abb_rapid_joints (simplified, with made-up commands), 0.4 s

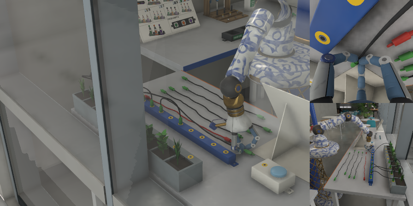R joints -35 64 -15 73 34 51 166, 543 296 8, -11 18 -98, -95 -32 5, 6, tips 0 -17 133, 1 1 133, -12 7 133. Torso joints 576. Base. Camera 1644 1354 1013, -50 -73 -47, -81 59 -5
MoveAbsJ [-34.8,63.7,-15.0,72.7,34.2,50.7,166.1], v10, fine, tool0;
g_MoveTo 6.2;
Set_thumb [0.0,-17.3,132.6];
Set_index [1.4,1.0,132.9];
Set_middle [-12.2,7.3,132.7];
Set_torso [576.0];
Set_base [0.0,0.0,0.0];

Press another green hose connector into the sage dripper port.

MoveAbsJ [-33.9,56.2,-15.7,78.7,32.6,52.5,162.4], v150, fine, tool0;
g_MoveTo 0.0;
Set_thumb [0.0,-11.7,130.0];
Set_index [-1.6,-0.8,128.9];
Set_middle [-7.1,3.9,129.3];
Set_base [-0.2,0.0,0.0];
